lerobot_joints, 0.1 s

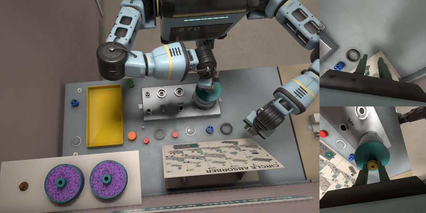R joints 129 21 -99 121 96 -66 -151, 361 11 195, 9 25 -96, -94 34 0, 27. L joints 115 33 -106 88 -85 77 4, 540 184 92, 0 0 -100, 77 64 0, 31. Torso joints 460. Base. Camera 736 -205 1133, -31 0 -95, 7 100 -2
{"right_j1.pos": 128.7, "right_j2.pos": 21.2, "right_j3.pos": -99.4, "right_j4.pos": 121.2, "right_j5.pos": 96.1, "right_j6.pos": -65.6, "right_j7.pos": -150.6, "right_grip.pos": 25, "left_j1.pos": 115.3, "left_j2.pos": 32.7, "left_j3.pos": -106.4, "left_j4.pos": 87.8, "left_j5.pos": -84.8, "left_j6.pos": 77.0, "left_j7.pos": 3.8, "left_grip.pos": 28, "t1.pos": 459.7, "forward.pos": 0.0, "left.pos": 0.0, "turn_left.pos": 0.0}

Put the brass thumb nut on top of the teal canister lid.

{"right_j1.pos": 128.7, "right_j2.pos": 21.2, "right_j3.pos": -99.3, "right_j4.pos": 121.2, "right_j5.pos": 96.1, "right_j6.pos": -65.7, "right_j7.pos": -150.6, "right_grip.pos": 35, "left_j1.pos": 115.3, "left_j2.pos": 32.7, "left_j3.pos": -106.4, "left_j4.pos": 87.9, "left_j5.pos": -84.8, "left_j6.pos": 77.0, "left_j7.pos": 3.8, "left_grip.pos": 28, "t1.pos": 459.7, "forward.pos": -0.2, "left.pos": 0.0, "turn_left.pos": 0.0}
